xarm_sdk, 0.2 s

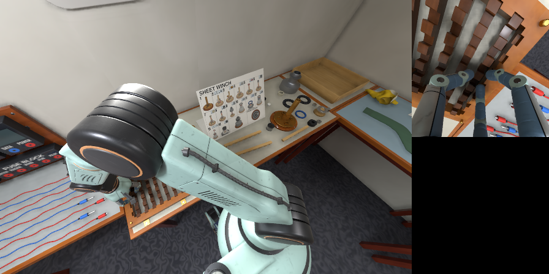R 311 409 37, 2 -2 -100, 1 100 -2, 24, tips 0 -21 147, 17 10 147, -17 10 146. Base. Camera 34 176 693, 48 -27 -83, -48 -88 0
arm.set_servo_cartesian([311.4, 409.4, 37.3, -179.0, 1.0, 179.6])
arm.set_gripper_position(145)
arm.move_thumb(0.0, -21.4, 146.7)
arm.move_index(16.7, 10.1, 146.5)
arm.move_middle(-16.9, 9.7, 146.4)
base.move(0.0, 0.0, 0.0)

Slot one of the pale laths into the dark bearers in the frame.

arm.set_servo_cartesian([311.4, 409.4, 44.3, -179.0, 1.0, 179.6])
arm.set_gripper_position(155)
arm.move_thumb(0.0, -21.1, 146.4)
arm.move_index(18.4, 10.9, 146.5)
arm.move_middle(-18.0, 10.0, 146.2)
base.move(0.0, -0.2, 0.0)
